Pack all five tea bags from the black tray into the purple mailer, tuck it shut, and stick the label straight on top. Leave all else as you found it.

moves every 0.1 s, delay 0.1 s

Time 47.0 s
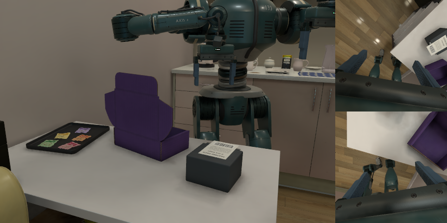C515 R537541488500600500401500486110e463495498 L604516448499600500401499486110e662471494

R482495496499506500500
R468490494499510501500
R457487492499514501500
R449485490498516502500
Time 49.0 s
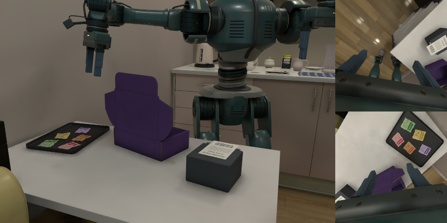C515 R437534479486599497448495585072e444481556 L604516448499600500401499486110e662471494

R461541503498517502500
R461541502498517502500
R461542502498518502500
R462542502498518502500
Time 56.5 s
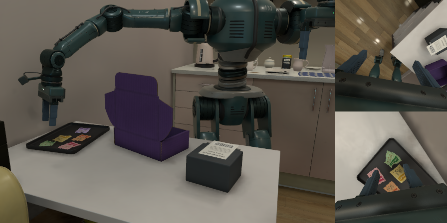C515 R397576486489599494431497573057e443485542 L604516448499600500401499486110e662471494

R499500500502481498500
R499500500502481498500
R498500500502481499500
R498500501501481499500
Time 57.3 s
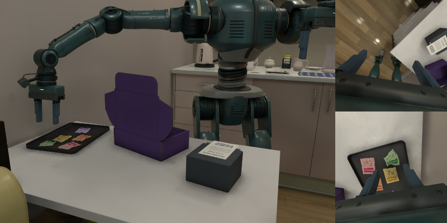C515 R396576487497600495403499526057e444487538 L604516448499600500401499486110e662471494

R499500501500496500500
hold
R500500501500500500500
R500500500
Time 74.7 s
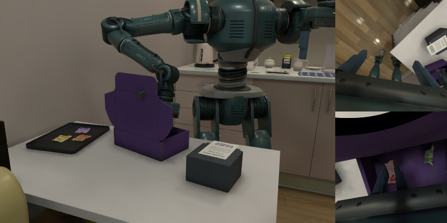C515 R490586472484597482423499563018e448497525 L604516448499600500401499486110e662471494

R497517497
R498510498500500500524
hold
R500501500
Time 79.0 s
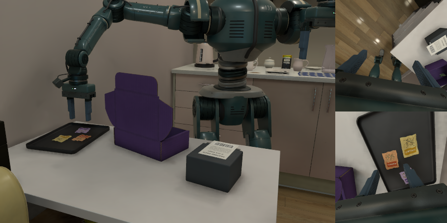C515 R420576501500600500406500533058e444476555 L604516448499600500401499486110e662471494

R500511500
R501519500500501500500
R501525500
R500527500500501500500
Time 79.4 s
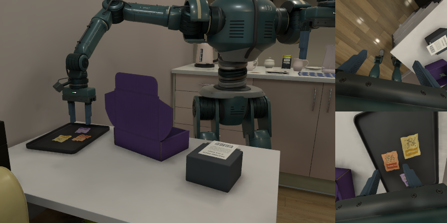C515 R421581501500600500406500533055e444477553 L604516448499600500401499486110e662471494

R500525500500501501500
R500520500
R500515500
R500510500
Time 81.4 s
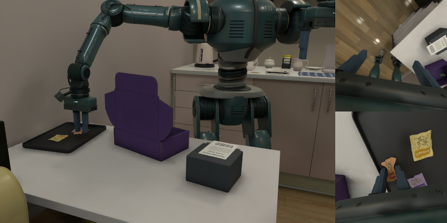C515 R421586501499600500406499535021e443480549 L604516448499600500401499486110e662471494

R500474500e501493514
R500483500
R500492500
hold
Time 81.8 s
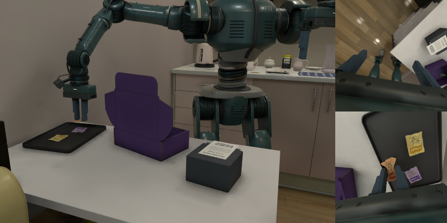C515 R421576501499600500406499535021e444476556 L604516448499600500401499486110e662471494

hold
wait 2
R504494501500501500497
R509487503499502500496
R516478506498503500500
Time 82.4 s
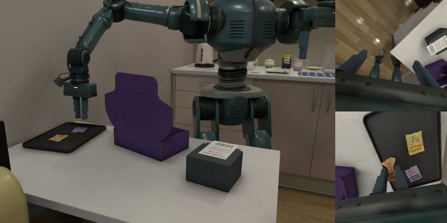C515 R422575501499600500407499536018e444475557 L604516448499600500401499486110e662471494

R523472509497504501500
R528474516497505502500
R530481522497506502500
R532491520496506501500
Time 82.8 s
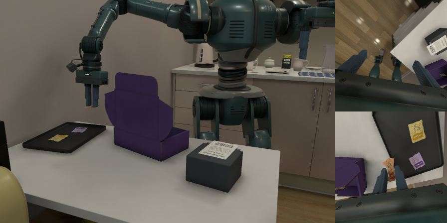C515 R432564507496600496409498542018e448467567 L604516448499600500401499486110e662471494

R535500511496505501500e508490516
R538507496497505501500
R539510482497505501500
R540512473497506501500
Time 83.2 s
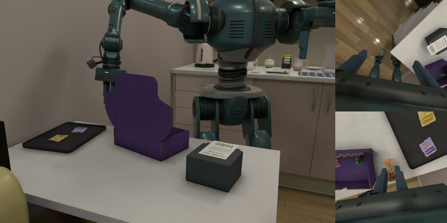C515 R447564508493599490413498549018e451462573 L604516448499600500401499486110e662471494

R541512469496506501500
R541512468496506502500
R541512468496506502500
R540512469497506501500
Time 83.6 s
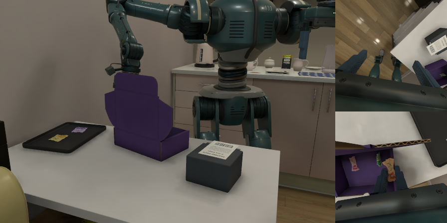C515 R465569495488598486417498556018e446470561 L604516448499600500401499486110e662471494

R538513470497506501500
R531518474497505501500
R521523479498503501500
R510530485499502501500
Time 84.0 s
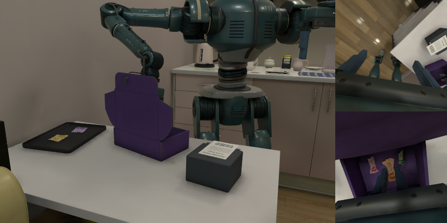C515 R479576483485597482421499562018e443483543 L604516448499600500401499486110e662471494

R501533490499501500497
R497531493499500500496
R496525495
R497516497500500500497
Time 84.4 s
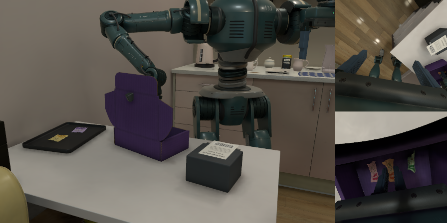C515 R480590479484597481422499563015e445491533 L604516448499600500401499486110e662471494

R498509498500500500527
hold
R500501500
hold
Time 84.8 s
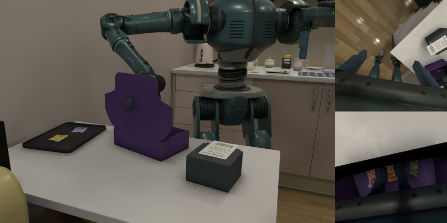C515 R479593478484597481422499563030e446494530 L604516448499600500401499486110e662471494

hold
hold
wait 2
R501493502
R502485503
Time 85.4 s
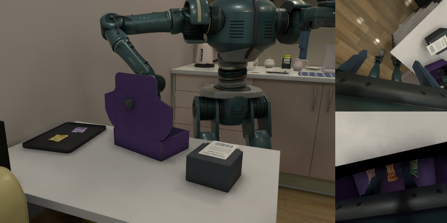C515 R479593478484597481422499563042e446494530 L604516448499600500401499486110e662471494

R504473506
R505464509500500500516
R502462516501499500500
R497466524502497499500
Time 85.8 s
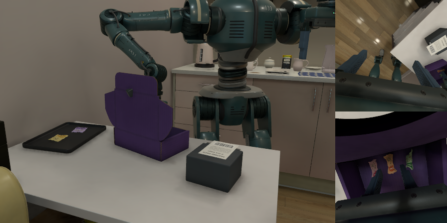C515 R480582481484597481422500563046e444489536 L604516448499600500401499486110e662471494

R489473534502495499500e498472542
R482480540503494499500e501470550
R474487538503494498500
R466492532503493498500
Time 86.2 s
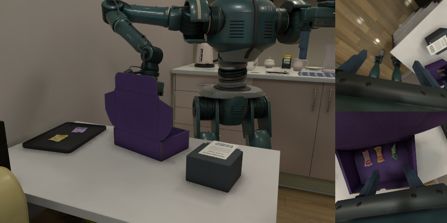C515 R476570494487598483418499557058e444477553 L604516448499600500401499486110e662471494

R456496523504493499500
R450499516504493499500
R447500512504493499500e506486513
R446501511503493499500e504493509
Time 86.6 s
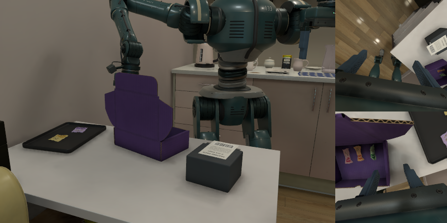C515 R459568505491599487413498549058e448465566 L604516448499600500401499486110e662471494

R447502510503492499500e502498504
R447503508504492499500e499505500
R449505501504492499500
R450507494503493499500
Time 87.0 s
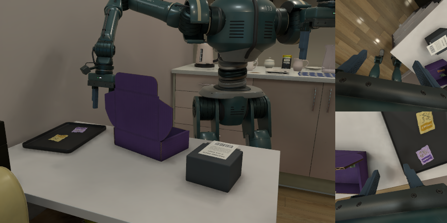C515 R436569510495600492408498539058e449464569 L604516448499600500401499486110e662471494

R450510489504493499500
R450511485504492499500
R452511484503493500500
R456510486503494500500
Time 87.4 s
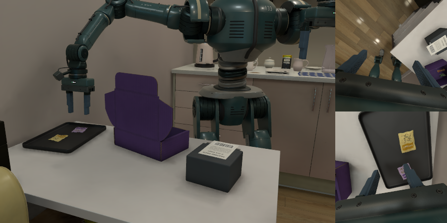C515 R415573505499600497404500529058e445473560 L604516448499600500401499486110e662471494

R467507489502495500500
R479505493502497500500
R489502497501498501500
hold
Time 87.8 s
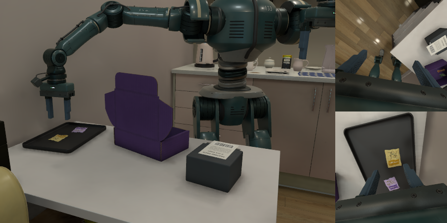C515 R400576501500600500403500522058e443482548 L604516448499600500401499486110e662471494

hold
hold
hold
R499505500500501500500
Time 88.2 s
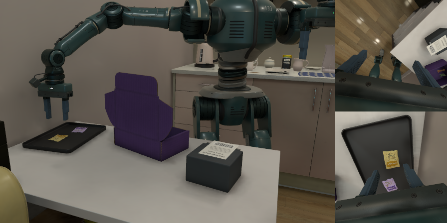C515 R400576500500600500402500521058e443482547 L604516448499600500401499486110e662471494

R499511500500502500500
R499520500500503500500
R500525500500504500500
R500527499500504500500
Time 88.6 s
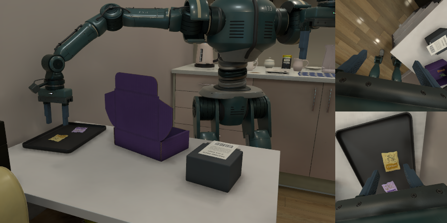C515 R399582500500600500403500525058e443484545 L604516448499600500401499486110e662471494

R499525499500503500500
R499521500
R499516500
R500510500
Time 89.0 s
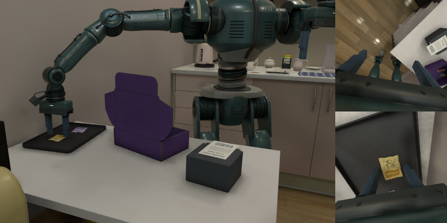C515 R399593501500600500404500528058e444489537 L604516448499600500401499486110e662471494

R500505500
R500502500
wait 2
R500500500500500500463
hold
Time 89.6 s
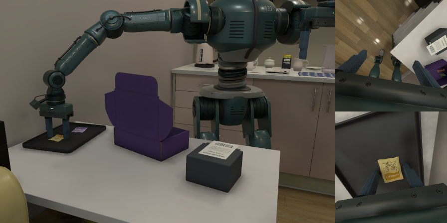C515 R399595500500600500404500528058e445491535 L604516448499600500401499486110e662471494

hold
hold
hold
hold
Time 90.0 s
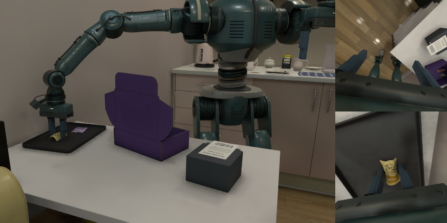C515 R399595500500600500404500528029e445491535 L604516448499600500401499486110e662471494

hold
hold
R500499500
R500496500
R500488500
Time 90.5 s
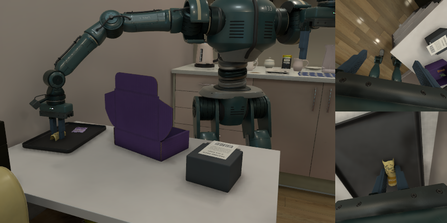C515 R399594500500600500404500528021e444491536 L604516448499600500401499486110e662471494

R500479500
R500472501
R501468501
R501471501
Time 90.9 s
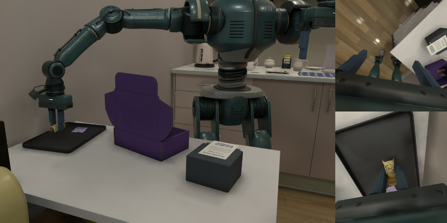C515 R399585500500600500404500528021e444487541 L604516448499600500401499486110e662471494

R500479500
R500488500
R500495500
hold
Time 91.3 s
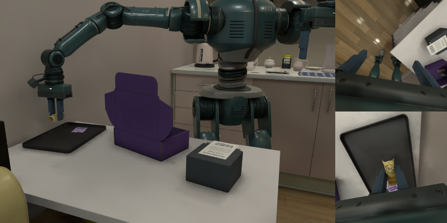C515 R399576500499600500404499528021e443482547 L604516448499600500401499486110e662471494

hold
R508497500500501500497
R517493502500503500509
R530487504500504499497e501488525
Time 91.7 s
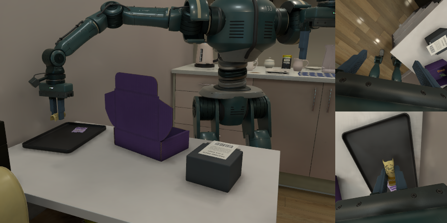C515 R401576500499600500404499529018e443481548 L604516448499600500401499486110e662471494

R541482505500505499500e503483530
R548479505500506499500
R550479508500507499497
R549481513500507499500
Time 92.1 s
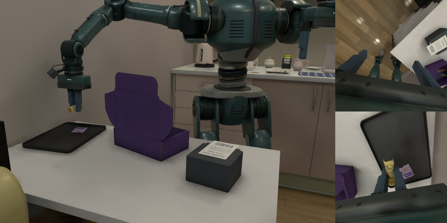C515 R419568503500600500407500537012e445474559 L604516448499600500401500486110e662471494

R546486519500506499497
R543494522500506499500
R541502518500507499497
R542508504500507499500e501498501
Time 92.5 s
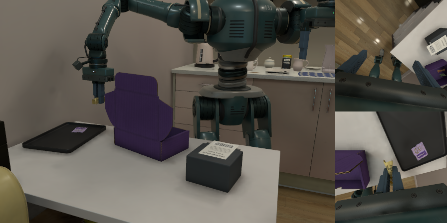C515 R438563510499600500411500545006e449465570 L604516448499600500401499486110e662471494

R544511488500506499500e495507487
R547514477501507499500e490514475
R548515473501507499500
R548514472500507499509
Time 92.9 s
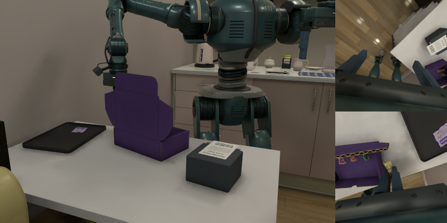C515 R458568505500600500416500554006e447466565 L604516448499600500401499486110e662471494

R546515473500507500500
R541518475500506500500
R534523479500505499500
R522530486
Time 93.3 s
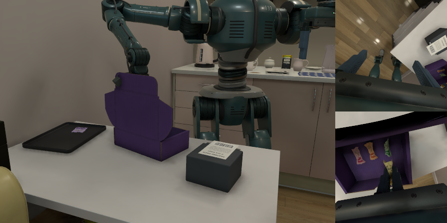C515 R476575493500600501421499561007e444478549 L604516448499600500401499486110e662471494

R511536493500502500500
R504535498
R501530500
R500520500
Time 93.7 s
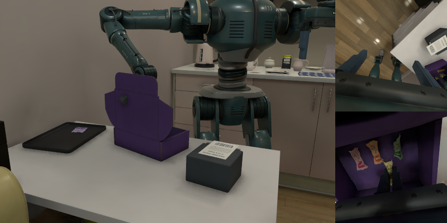C515 R481590491500600501422499563007e444487537 L604516448499600500401499486110e662471494

R500511500499500500535
R500504500
hold
hold
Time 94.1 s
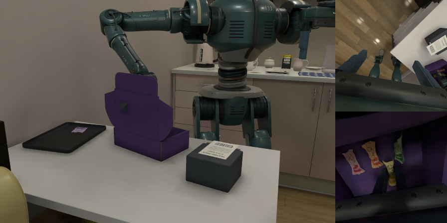C515 R481594491500600500423500563023e445490535 L604516448499600500401499486110e662471494

hold
hold
hold
hold
R500493500
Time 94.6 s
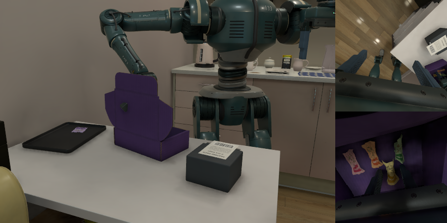C515 R481594491500600500422500563042e445490535 L604516448499600500401499486110e662471494

R499484500
R499472500
R498463501500499500516
R490461505500497500500
